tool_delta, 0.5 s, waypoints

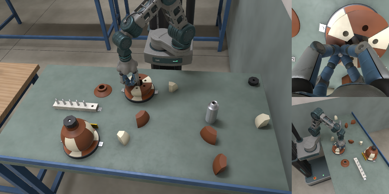R -156 840 871, 1 100 -1, 78 -1 -63, 7, tips 0 -12 157, 12 0 157, 0 13 157, -13 0 157. Base. Camera 1785, -6 74 67, 100 9 0

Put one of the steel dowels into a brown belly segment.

R500500507500500500493t500509496i485500492m500486492r514500492 B500500500
